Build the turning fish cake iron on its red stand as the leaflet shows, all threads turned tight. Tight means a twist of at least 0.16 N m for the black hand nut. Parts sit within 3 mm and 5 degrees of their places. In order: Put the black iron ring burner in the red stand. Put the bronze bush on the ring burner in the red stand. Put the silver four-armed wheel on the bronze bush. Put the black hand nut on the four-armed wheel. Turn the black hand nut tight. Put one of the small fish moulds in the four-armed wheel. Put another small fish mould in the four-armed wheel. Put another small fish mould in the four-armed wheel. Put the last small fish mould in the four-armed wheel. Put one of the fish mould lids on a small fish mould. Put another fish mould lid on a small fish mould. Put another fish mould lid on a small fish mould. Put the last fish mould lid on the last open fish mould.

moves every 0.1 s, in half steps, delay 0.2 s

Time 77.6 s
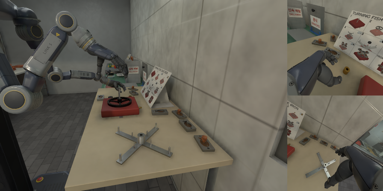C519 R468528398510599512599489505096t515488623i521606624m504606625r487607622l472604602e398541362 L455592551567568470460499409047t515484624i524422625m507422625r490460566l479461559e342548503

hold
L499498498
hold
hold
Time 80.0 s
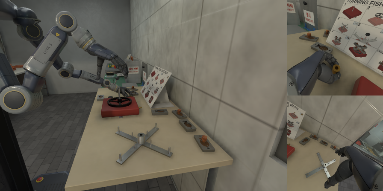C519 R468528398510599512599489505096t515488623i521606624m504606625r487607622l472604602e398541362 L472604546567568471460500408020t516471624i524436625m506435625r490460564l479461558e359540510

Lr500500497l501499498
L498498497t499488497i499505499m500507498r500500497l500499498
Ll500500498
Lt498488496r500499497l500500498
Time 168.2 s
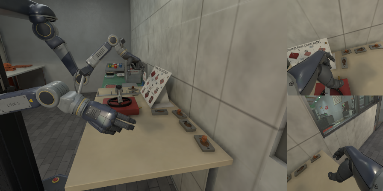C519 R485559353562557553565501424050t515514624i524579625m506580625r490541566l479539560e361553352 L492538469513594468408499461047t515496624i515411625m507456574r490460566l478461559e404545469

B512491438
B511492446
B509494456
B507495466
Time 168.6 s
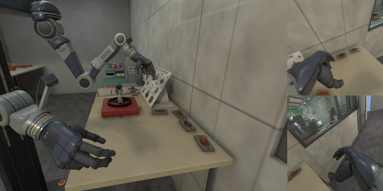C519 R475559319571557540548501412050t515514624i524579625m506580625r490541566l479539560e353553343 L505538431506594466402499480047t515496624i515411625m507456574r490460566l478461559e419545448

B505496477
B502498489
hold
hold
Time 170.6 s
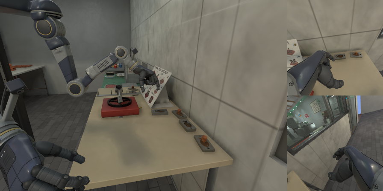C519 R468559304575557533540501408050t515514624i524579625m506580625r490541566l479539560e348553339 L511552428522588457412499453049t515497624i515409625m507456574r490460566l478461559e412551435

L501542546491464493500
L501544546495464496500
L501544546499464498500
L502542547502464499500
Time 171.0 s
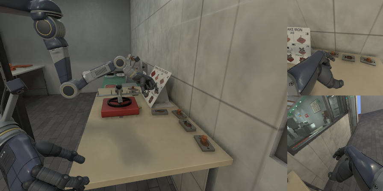C519 R468559304575557533540501408050t515514624i524579625m506580625r490541566l479539560e348553339 L512561438537583459427499431049t515497624i515409625m507456574r490460566l478461559e403553434

L504540546504464502500
L505542544504464507500
L506540541505464509500
L504538542507466512500
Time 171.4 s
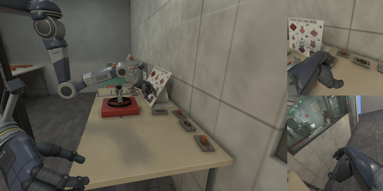C519 R468559304575557533540501408050t515514624i524579625m506580625r490541566l479539560e348553338 L514571449546584472448500414049t515497624i515409625m507456574r490460566l478461559e401553434

L506538541505466513500
L507538543504466514500
L507538543504466514500
L507536543504466514500
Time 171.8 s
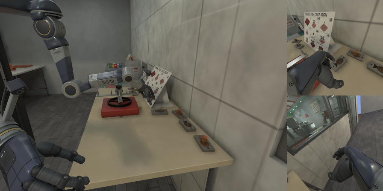C519 R468559304575557533540501408050t515514624i524579625m506580625r490541566l479539560e348553338 L515580459543589487472499404049t515497624i515409625m507456574r490460566l478461559e407552433

L506536541502468515500
L505534539501470513500
L503526528502478511500
L501516518501486506500
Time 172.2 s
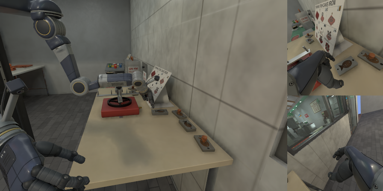C519 R469559304575557533540501408050t515514624i524579625m506580625r490541566l479539560e348553339 L517589468535594498497499400049t515497624i515409625m507456574r490460566l478461559e418549433

L499506510499492503500
hold
hold
hold
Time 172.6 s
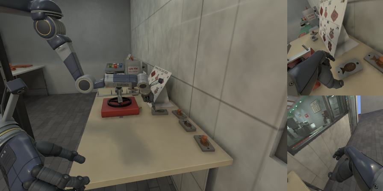C519 R469559304575557533540501408050t515514624i524579625m506580625r490541566l479539560e348553339 L518593472531595502507500400049t515497624i515409625m507456574r490460566l478461559e425546433

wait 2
L512508500
L527520503
L543534505502498499500
L548546506t500495500i500505500
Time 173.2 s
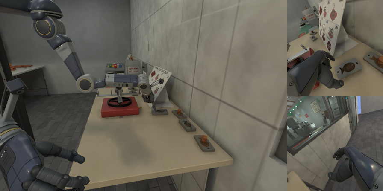C519 R468559304575557533540501408050t515514624i524579625m506580625r490541566l479539560e348553339 L520594472531595502507500400049t515497624i515409625m507456574r490460566l478461559e426545433

L535542505500500500500t500488500i500513500
L517530501t500488500i500513500
L503514501t500489500i500511500
L499502498t500501500i500502500
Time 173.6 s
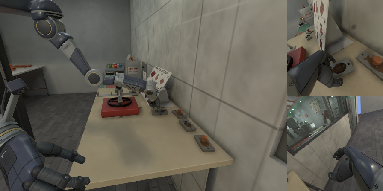C519 R469559304575558533540501408050t515514624i524579625m506580625r490541566l479539560e348553339 L528603474530595502507500400037t515489624i515418625m507456574r490460566l478461559e437538435

Lt500494500i501508500m500500498r500500498l500500498
Lt501486498i502515498m500500497r500500497
Lt501484498i502517498m500500497r500500497l501500497
Lt501481497i501519497m500500497r500500497
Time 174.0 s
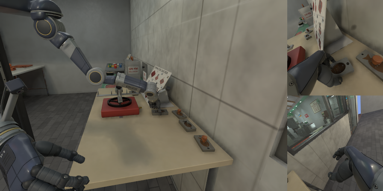C519 R468559304575557533540501408050t515514624i524579625m506580625r490541566l479539560e348553339 L529605474531595502507500400034t515487625i515420626m507456573r490460565l478461558e439536436

L497498499i501520497m500500497r500500497l501499498
Lm500500497r500500497l501499498
L497496499m500500497r500500497l500500498
L497480499m500500497l500500498
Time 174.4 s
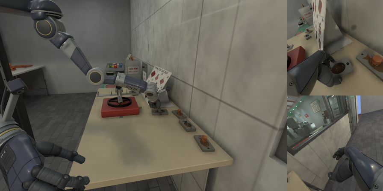C519 R469559304575557533540501408050t515514624i524579625m506580625r490541566l479539560e348553339 L529605474531595502507500400033t515486624i515421625m507456569r490460561l479460555e439536436

L497460499m500500497r500499497l500500498
L492430502
L481410504m500499498l500499498
L470402508500498500500
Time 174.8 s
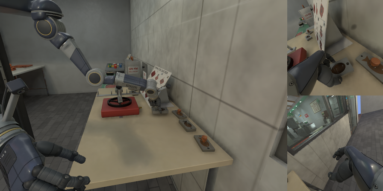C519 R469559304575558533540501408050t515514624i524579625m506580625r490541566l479539560e348553339 L529599474531595502507500400033t515486624i514421625m507456565r490459558l479460553e438537435

L458406511m500499498r499499499
L446412515500498500500
L439416518500496500500
L432422522r500498499l500499500
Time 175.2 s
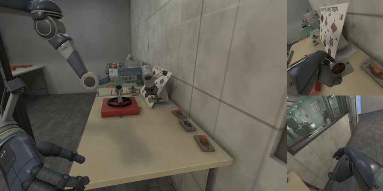C519 R468559304575557533540501408050t515514624i524579625m506580625r490541566l479539560e348553339 L522579476531595502508500400033t515486624i514421625m507455563r490459556l478459551e432542434

L427428522501496502500
L422434525501494502500e471516510
L416440527500494500500
L410452528500496500500
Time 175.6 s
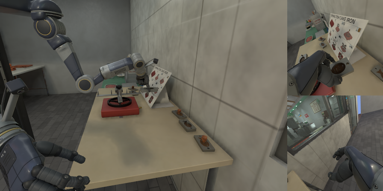C519 R469559304575557533540501408050t515514624i524579625m506580625r490541566l479539560e348553339 L507563480531595503511500401033t515486624i514421625m507455562r490457556l478458551e425546434

L408462529500496500500
L404472531501494502500
L402482530501494502500
L405492528500494500500
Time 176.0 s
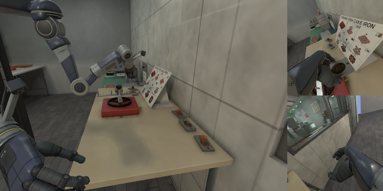C519 R469559304575557533540501408050t515514624i524579625m506580625r490541566l479539560e348553339 L488554486531595504514500401033t515486624i514421625m507455562r490457556l478458551e416550435

L411498527500494500500
L432498522
L454498513
L476502507
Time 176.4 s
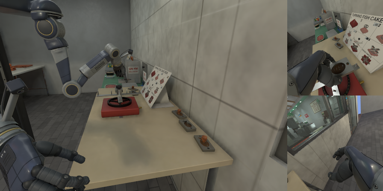C519 R468559304575557533540501408050t515514624i524579625m506580625r490541566l479539560e349553338 L469553493530595506518500402033t515486624i514421625m507455562r490457556l478458551e404553435

L492504502500498500500
L497502499
hold
hold
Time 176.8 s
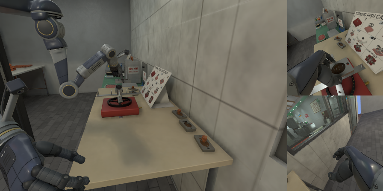C519 R469559304575557533540501408050t515514624i524579625m506580625r490541566l479539560e349553338 L465554494530595506519500402033t515486624i514421625m507455562r490457556l478458551e400554434

hold
hold
L513490502
L531488505
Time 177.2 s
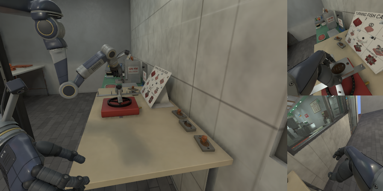C519 R469559304575557533540501408050t515514624i524579625m506580625r490541566l479539560e349553338 L465554494530595506519500402033t515486624i514421625m507455562r490457556l478458551e400554434

L547498509
L554514510
L551534507
L539546507
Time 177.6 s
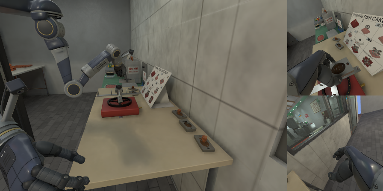C519 R469559304575557533540501408050t515514624i524579625m506580625r490541566l479539560e349553338 L473554495530595506519500402033t515486624i514421625m507455562r490457556l478458551e406553435

L524544505
L511534503
L502518499
hold
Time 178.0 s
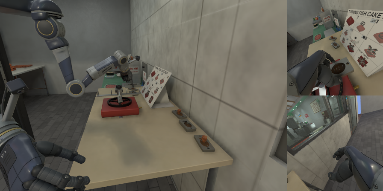C519 R469559304575558533540501408050t515514624i524579625m506580625r490541566l479539560e349553338 L481564497530595506519500402033t515486624i514421625m507455562r490457556l478458551e409552435

hold
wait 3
L496494500
Lt500481497i503519497
hold
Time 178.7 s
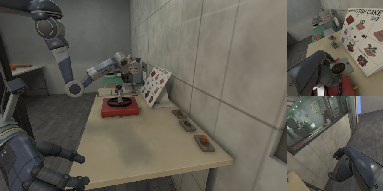C519 R469559304575558533540501408050t515514624i524579625m506580625r490541566l479539560e349553338 L482565497530595506519500402033t515486624i514421625m507455562r490457556l478458551e408552435

hold
L497498499
L497502499
L497506499
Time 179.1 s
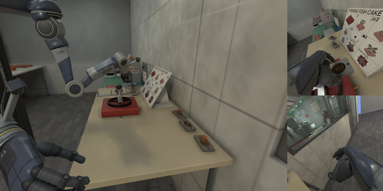C519 R469559304575557533540501408050t515514624i524579625m506580625r490541566l479539560e349553338 L481565497530595506519500402033t513486624i516421626m507455562r490457556l478458551e408552435

L497506499501500497500
L497506499t503482497
L496508498
L496508498
